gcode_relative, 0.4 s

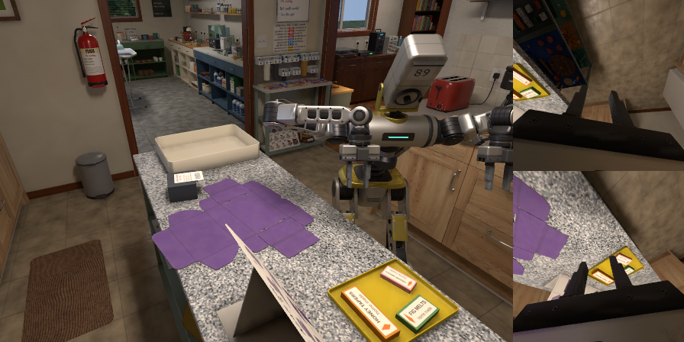R 386 -210 1037, 34 0 -94, 0 100 0, 40. L 387 210 1036, 34 0 -94, 0 100 0, 40. Base. Camera 1235 -482 1529, -88 -4 -47, -4 100 -1

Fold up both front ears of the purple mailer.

T1 G91 G1 X-0.7 Y-0.8 Z-0.1
T2 G91 G1 X0.1 Y-0.9 Z-0.1
M100 (base) 0.1 0.0 -13.4
